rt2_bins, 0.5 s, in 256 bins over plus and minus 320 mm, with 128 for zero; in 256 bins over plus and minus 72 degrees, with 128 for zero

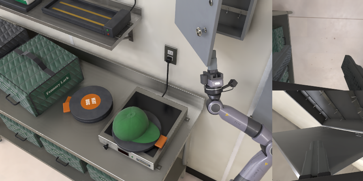R 352 -491 1527, 43 -41 81, 60 -54 -59, 0. L 376 251 1223, 0 0 -100, 0 100 0, 94. Camera 3 308 2297, 45 -47 -76, -77 -64 -5

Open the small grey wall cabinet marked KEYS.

0 148 159 128 134 136 147 254 128 128 128 128 128 128 0
